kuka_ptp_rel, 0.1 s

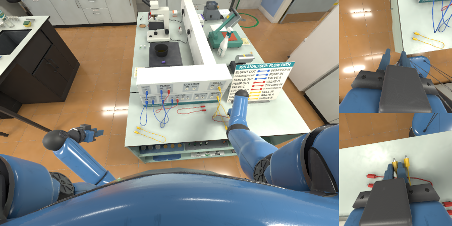R joints 30 32 50 -14 -103 147, 445 -484 850, -43 -2 -90, -4 100 0, 14. L joints 42 -8 135 27 -108 -47, 382 360 1026, 48 -15 -87, -30 -95 0, 30. Torso joints 760. Base. Camera 97 -6 1669, 50 -4 -87, -8 -100 0

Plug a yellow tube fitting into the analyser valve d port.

R: PTP_REL {A1 -1.05, A2 -0.98, A3 3.38, A4 -1.63, A5 -0.85, A6 -2.78}
R: GRIP(0.0)
L: PTP_REL {A1 -0.02, A2 0.03, A3 -0.05, A4 -0.01, A5 0.01, A6 0.01}
